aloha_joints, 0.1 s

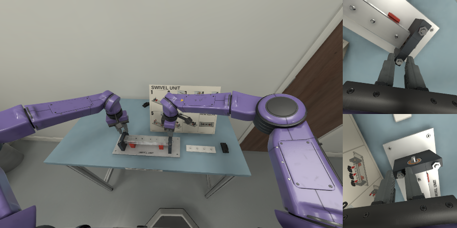R joints 110 11 65 84 88 85 140, 506 8 963, 0 0 -100, -99 17 0, 23. L joints 120 51 51 100 81 87 -145, 516 275 963, 0 0 -100, -35 94 0, 23. Torso joints 764. Base. Camera 131 1 1482, 71 1 -71, 1 -100 0
[2.100, 0.898, 0.882, 1.750, 1.408, 1.511, -2.530, 0.24, 1.916, 0.184, 1.126, 1.467, 1.535, 1.487, 2.448, 0.24, 0.764, 0.000, 0.000, 0.000]

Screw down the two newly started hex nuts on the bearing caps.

[2.088, 0.903, 0.896, 1.747, 1.398, 1.522, -2.064, 0.24, 1.918, 0.183, 1.125, 1.469, 1.538, 1.485, 1.823, 0.24, 0.764, 0.000, 0.000, 0.001]
